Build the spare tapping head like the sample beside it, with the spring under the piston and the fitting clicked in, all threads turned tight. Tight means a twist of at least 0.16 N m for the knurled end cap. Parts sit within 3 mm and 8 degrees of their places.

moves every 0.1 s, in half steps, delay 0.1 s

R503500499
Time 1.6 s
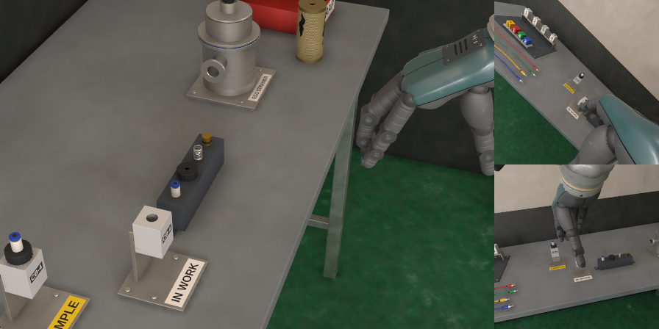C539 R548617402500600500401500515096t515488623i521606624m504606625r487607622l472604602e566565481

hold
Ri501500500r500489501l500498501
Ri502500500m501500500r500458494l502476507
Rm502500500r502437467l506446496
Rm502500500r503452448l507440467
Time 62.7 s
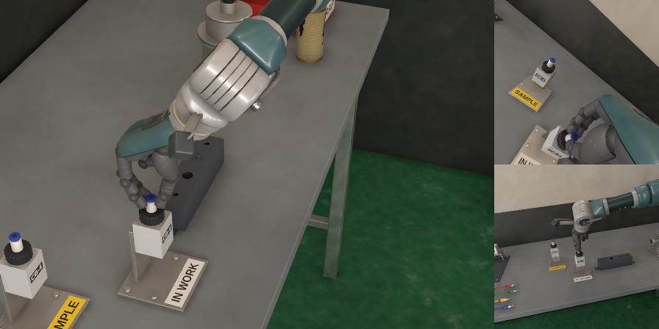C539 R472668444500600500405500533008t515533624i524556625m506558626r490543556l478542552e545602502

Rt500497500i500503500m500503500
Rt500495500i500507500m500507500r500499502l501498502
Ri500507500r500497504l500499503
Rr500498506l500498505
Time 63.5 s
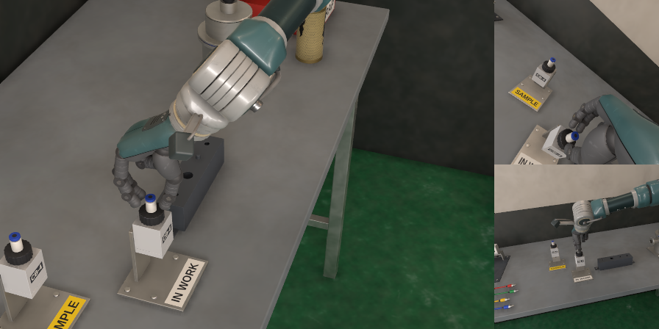C539 R472668444500600500405500533023t515528624i524566625m507566626r490540562l478540557e545602502

R499472497r500500502l501500501
R489470500r500500502l500500501
R476482506
R474504508
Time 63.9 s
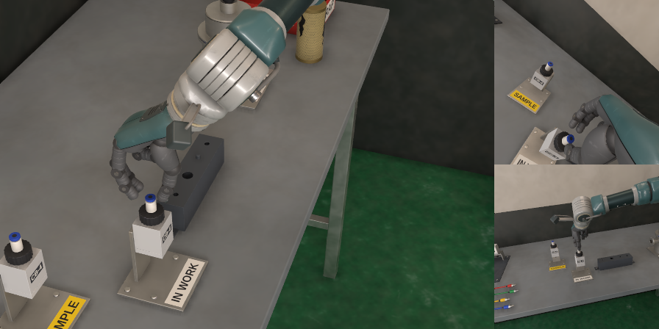C539 R471664444500600500405500533023t515528624i524566625m507566626r490540565l479540559e545601502

R484516503
R496522499
R503528499
R503536499t500501500
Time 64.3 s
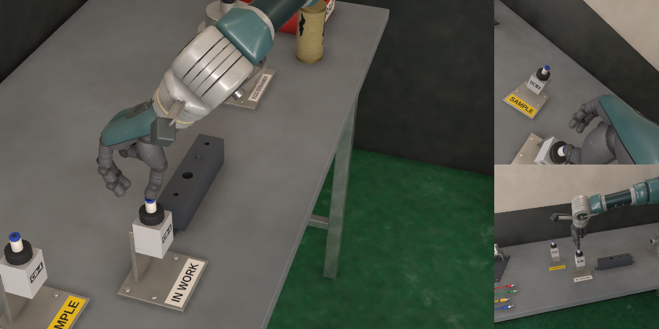C539 R468664445500600500405500532023t515527624i524566625m507566626r490540566l478540559e545602501

R502544501
R499546502t501500501
hold
R499546502t502499502
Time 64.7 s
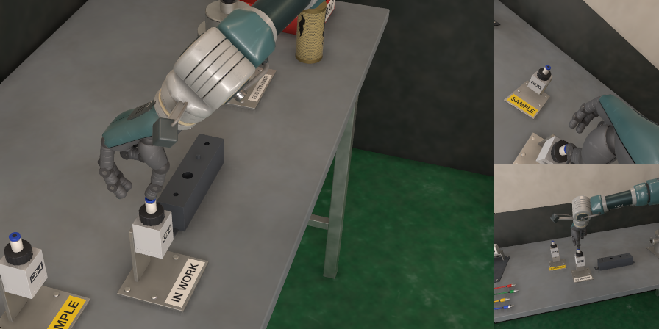C539 R468665445499600499405500532022t513529623i524566625m507566626r490540566l478540559e544603501

Rt503499502
hold
R501542503t504495502i500504500m500503500
R501518503t504488501i500509500m500509500
R504490501t504480501i500514500m500514500
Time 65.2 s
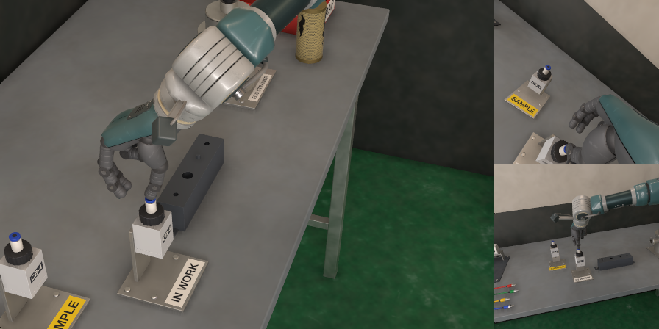C539 R468665445500600498405501532023t514529624i524567625m507567626r490540566l478540559e544603501

R516456497t503473500i500514500m500514500
R537424492t501481499
R567422490t498496499
R585444488t497504500
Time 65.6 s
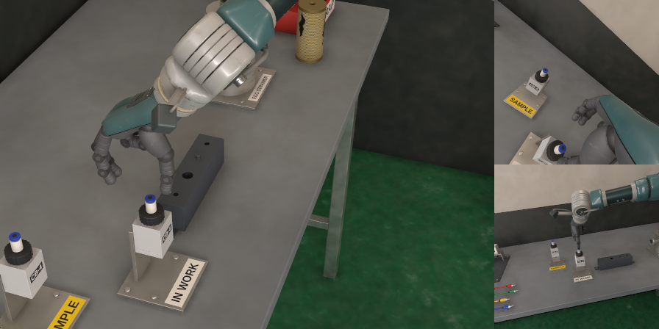C539 R470658445500600500405500533063t518504624i524583625m507583626r490540566l478540559e546598503

R582464489t498505500i500501500
R572472490
R557480491
R543484492
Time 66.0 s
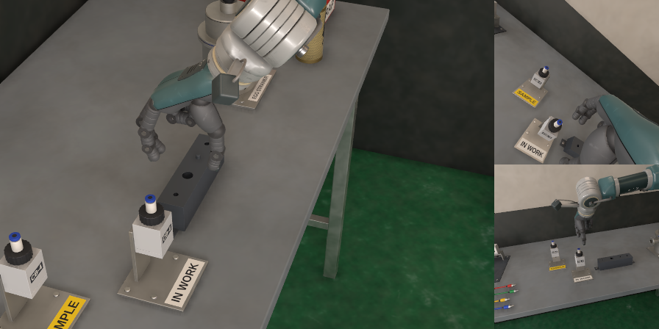C539 R486649443499600500405499533060t515508624i524584625m507584626r490540566l478540559e550591508

R525490494
R512496496
hold
hold
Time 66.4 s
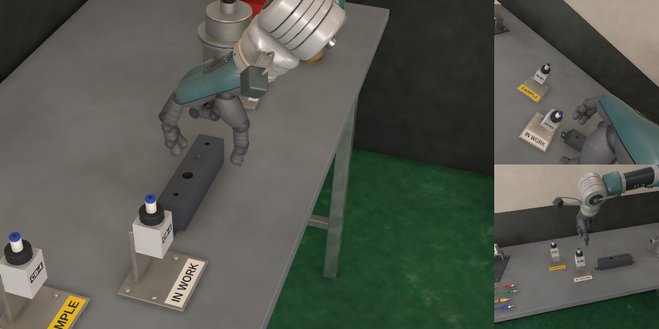C539 R491646442500600500405500533060t515509624i524584625m507584626r490540566l478540559e552589509

hold
R484514498500496500500t500503500i500497500m500497500
R460528500500490500500t500506500i500495500m500495500
R440544502500484500500i500495500m500495500
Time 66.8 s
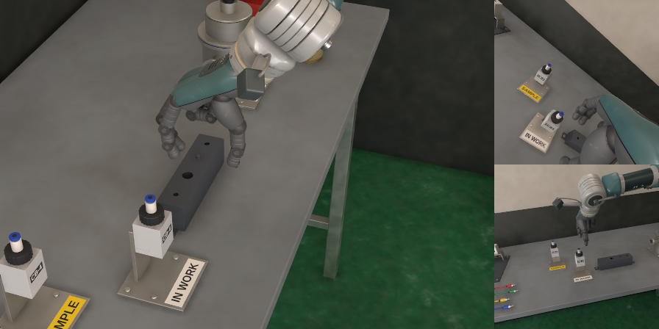C539 R489648442500600500405500531057t515510624i524583625m507582626r490540566l478540559e551590509

R431552503500482500500t500505500i500495500m500495500e483536488
R435562502500484500500t500504500i500495500m500496500e484536486
R444568501499486502500t500502500i500499500m500498499e484540486
R467570499t500511498i499495499m500494498r500500499l501500499e486544491
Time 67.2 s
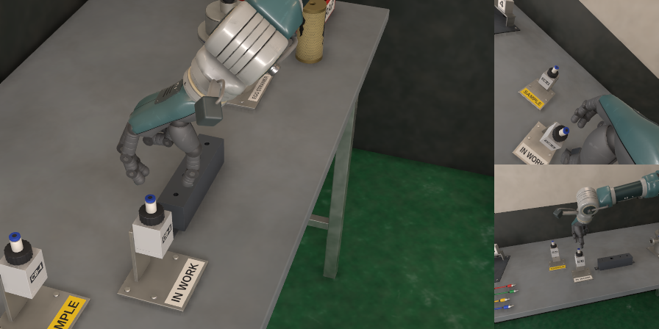C539 R476659444501600500402501520044t516516624i524576625m507576626r490540566l478540559e548597507

R487566500t500501500i500499500m500499500r500500501l501500501
R501552498t500510499i500494499m500495499r500500499l500500499
R503538499t499496501i500501501m500502501r500500501l500500501
R503522499
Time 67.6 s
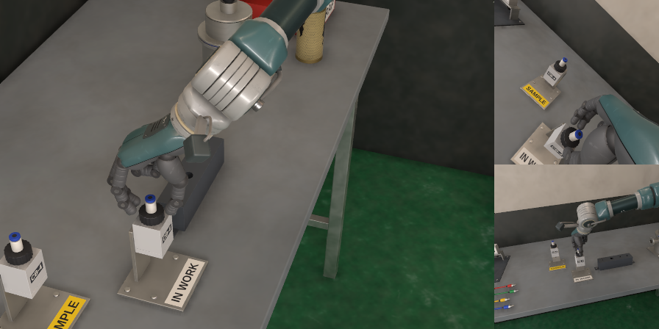C539 R473671444500600500402500518033t515524623i524572625m507572624r490540565l479540559e546604506

R501510498
Rt500498500i500501500
Rm500501500
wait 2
Rt500503500i500496500m500497500
R503500497t500505500i500494500m500495500
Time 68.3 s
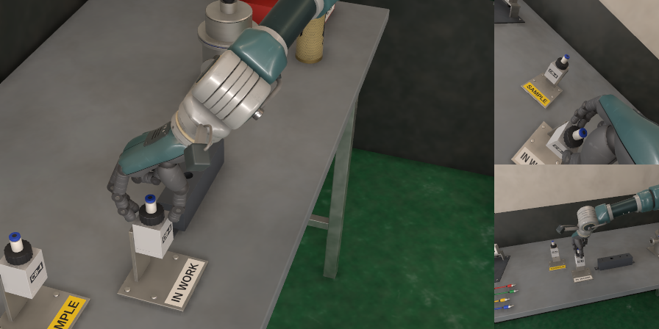C539 R473674444500600500402500518042t515518624i523575626m507575625r490540566l479539560e546606505

Ri500494500m500495500
Rt500504500i500494500m500495500
Rt500503500i500499499m500499500
Rt500503500i500499499
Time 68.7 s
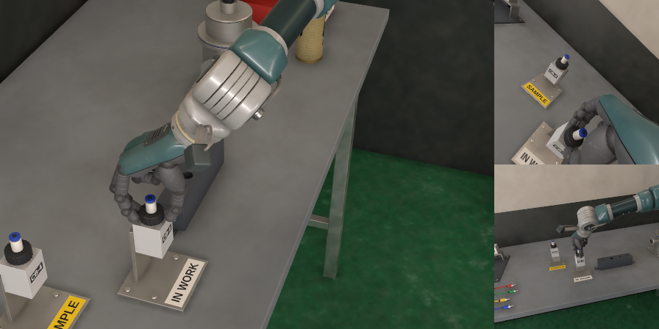C539 R472674444500600500402500518032t515523624i524570626m507571626r490540566l479539560e546606505

Rt500504500
Rt500504500i500499500
Rt501506499i500496499m500495499r500500499l500500499
Rt502518495i499489498m499489497r500500497l500500498
Rt503529489i498483496m499483494l500500497
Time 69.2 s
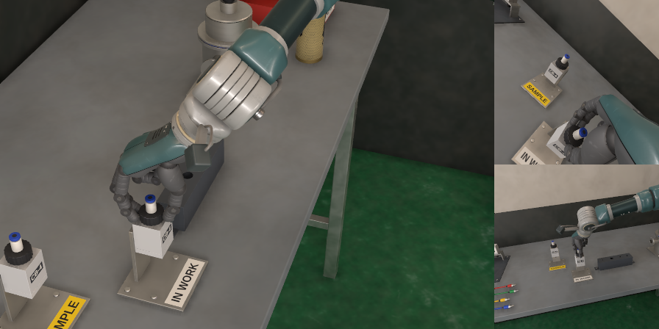C539 R473674444500600500402500518029t515527624i524571626m507571626r490540566l479539559e546606505

Rt504531487i498482495m499482493r500500497
Rt504532487i498481494m499481492r500500497l501501498
R505498498r500500497l501501498
R505498498501502498500r500500497l501501498
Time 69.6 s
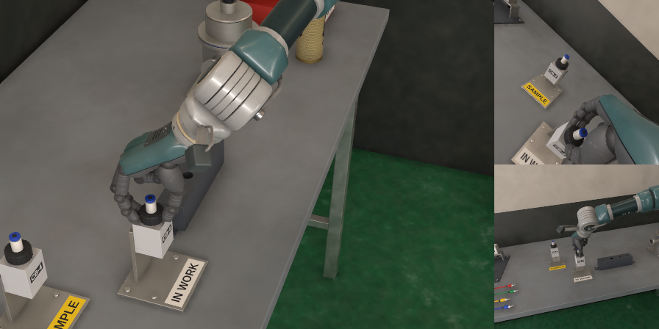C539 R473674444499600500402499518028t515528624i523571626m506571626r490540562l479540556e546606505

R503498497501516498500i498480494r500500497l500500498
R503498497501534498500
R503500497501544498500r500501497l500500498
R504500499501544498500
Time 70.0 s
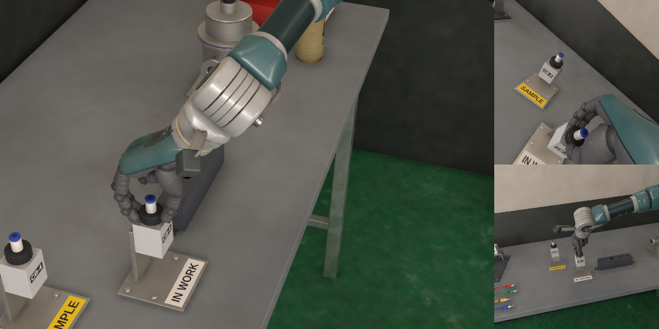C539 R473674443499600500405499532027t513529624i524569626m506572626r490540559l479540554e545605503

R504498501501528498500
R506500502501514498500t509530488i498486496m499477491r499501499l500501499
hold
hold
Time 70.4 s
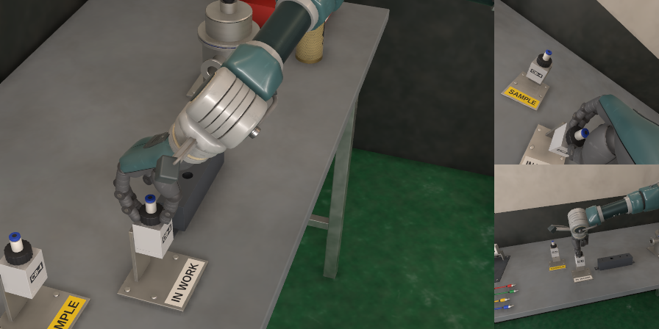C539 R472674443499600500411499546025t511529623i524566625m508573626r490541557l478541552e543605498

Rt510530488r500502499l500500499
Rt505516495i498493498m498488496r500501500
Rt499500500i500499500m499500500r500499500l500500501
R506498502t500499500i500501500m500501500l500500501
Rt500498500i500501500m500501500
Rt500498500i499501500m500502500
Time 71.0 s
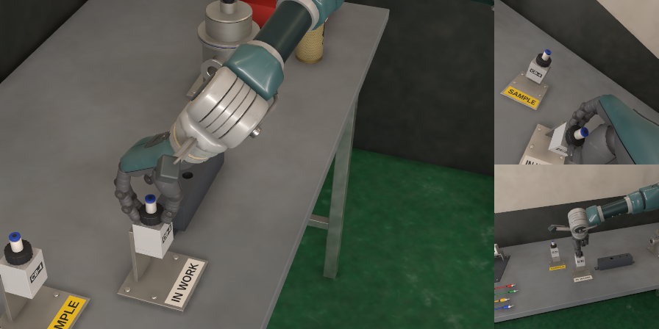C539 R473674443499600500411499546028t511528624i525569626m508574626r490541556l478542552e543605498

R502500501t500497500i499501500m500503500
Rt502490500i499507499m500507499r500500502l501499502
Rt503485501i499514499m499511499r500499506l501499503
Rt503486500i499514499r500500505l501497504
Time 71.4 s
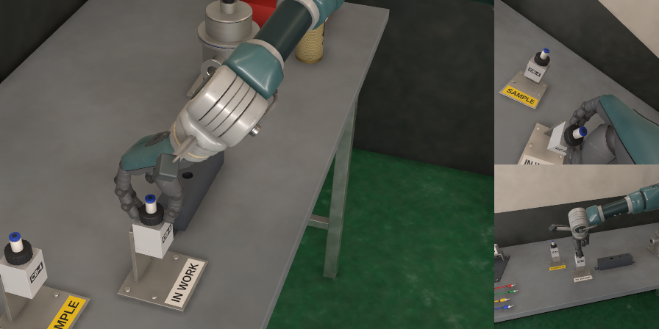C539 R473674444500600500412500547037t511523624i524573625m508578626r490541557l478541552e543606498

Rt502491500i500507500m499504499r500500503l501498503
Rm499499500r500500502l501499503
Rr500500502
R503486499r500500502
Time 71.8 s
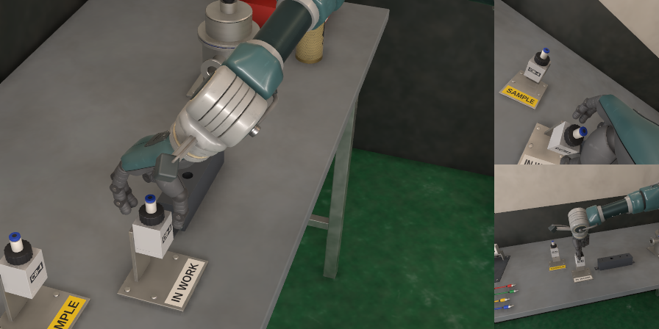C539 R473674443500600500412500547061t514510624i524585625m507586625r490541562l479539557e543606498

R503464499r500500502l500500502
R503436499r500500502
R505418498
R522414497
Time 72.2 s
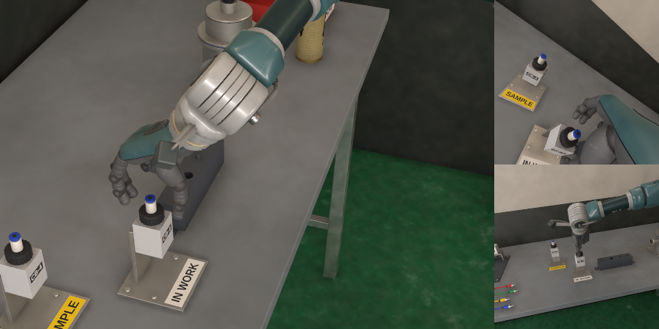C539 R473667444500600500412500547061t514509624i524585625m506585626r490541565l479539559e544602499

R548422496
R568438495
R572454494
R562468493
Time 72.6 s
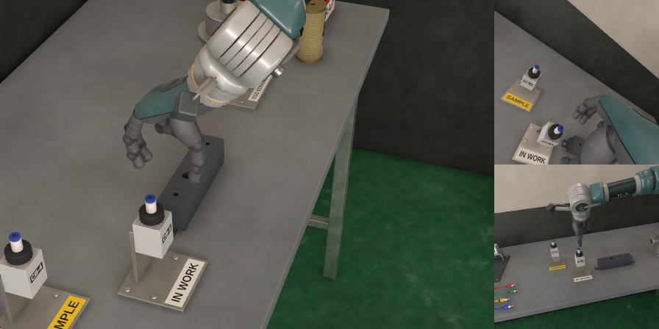C539 R481652443500600500412500547061t514509624i524585625m506585626r490541566l479539560e547593502

R549476494
R532484494
R518492498
hold
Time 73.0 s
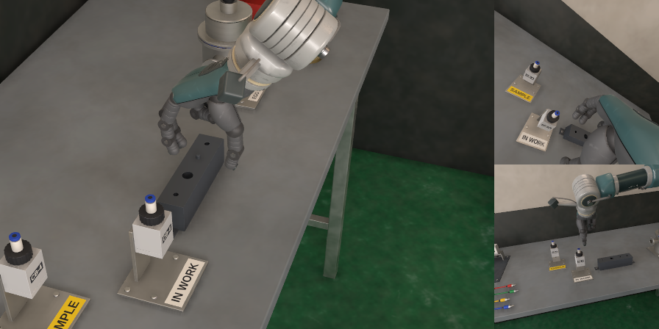C539 R491647442500600500412500547061t514509624i524585625m506585626r490541566l479539560e550590505

hold
hold
hold
hold
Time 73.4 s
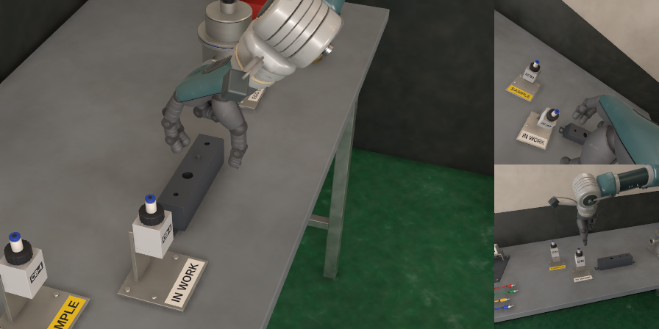C539 R491646442500600500412500547061t514509624i524585625m506585626r490541566l479539560e550589506

R503500497
hold
hold
hold
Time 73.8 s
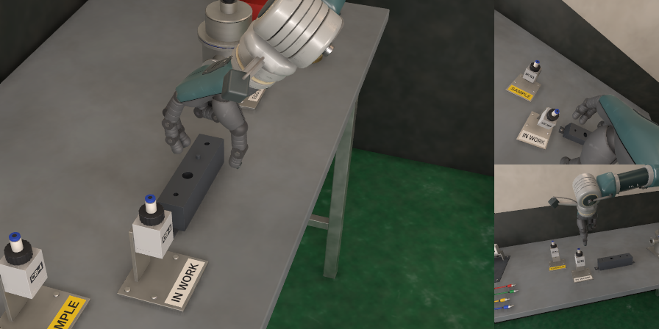C539 R491646442500600500412500547061t514509624i524585625m506585626r490541566l479539560e550589506

done
